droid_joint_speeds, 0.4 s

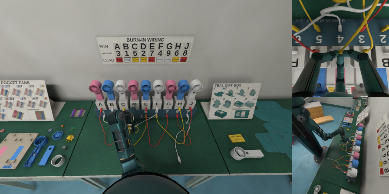R joints -22 17 109 -44 -103 -41, 590 75 142, 82 1 -57, 28 87 41, 1, tips 0 -13 151, 12 7 151, 0 0 145. Torso joints 660. Base. Head 0 46. Camera 111 0 757, 70 0 -72, 0 -100 0

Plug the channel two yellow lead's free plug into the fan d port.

[0.02, 0.03, -0.10, 0.02, 0.06, 0.04, 0.95, 0.000, 0.000, 0.000, 0.000, 0.000, 0.000, 0.000, 0.000, 0.000, 0.000, 0.000, 0.000, 0.000, 0.00, 0.00]
